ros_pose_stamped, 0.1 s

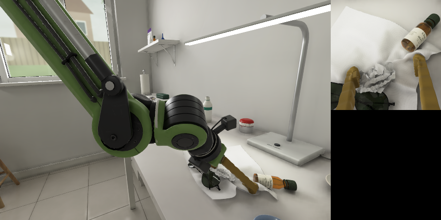R 380 -801 16, 55 -37 -75, -56 -83 0, 96. Camera -12 -766 293, 91 34 -24, 34 -94 -4
pose: {position: {x: 0.3804, y: -0.8013, z: 0.0160}, orientation: {x: 0.894, y: -0.273, z: 0.340, w: 0.104}}
gripper: {position: 0.0960}

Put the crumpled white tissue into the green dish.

pose: {position: {x: 0.3812, y: -0.8003, z: 0.0234}, orientation: {x: 0.894, y: -0.273, z: 0.340, w: 0.103}}
